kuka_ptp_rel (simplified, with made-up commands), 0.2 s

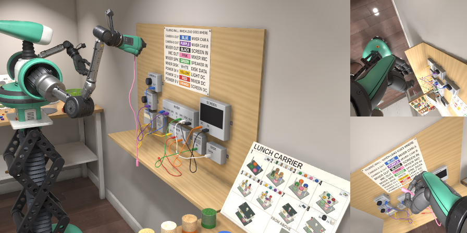R joints 39 61 40 97 81 -101 58, 378 -486 593, 49 74 -45, 84 -55 1, 0, tips 18 36 106, 19 56 108, 7 45 62, -10 43 56, -22 42 51. L joints -21 83 44 120 117 -75 134, 406 253 408, 35 -91 -21, -10 -25 96, 20, tips 15 -29 124, 21 -64 125, 4 -65 125, -12 -65 122, -28 -67 109. Torso joints 390. Base. Camera -301 -1935 737, 50 82 -28, 85 -52 1

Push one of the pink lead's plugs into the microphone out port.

R: GRIP(0.3)
L: GRIP(20.3)
